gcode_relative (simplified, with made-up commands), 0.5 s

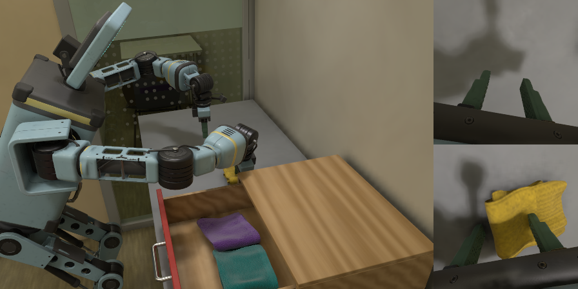R 640 -140 22, 0 24 -97, -1 97 24, 66. L 567 107 105, 0 0 -100, -15 -99 0, 46. Base. Camera 315 -1183 793, 20 85 -50, 97 -25 -5

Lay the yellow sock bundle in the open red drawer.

T1 G91 G1 X-0.1 Y-2.0 Z-1.3 A0.1 B0.0 C0.0 S26.1
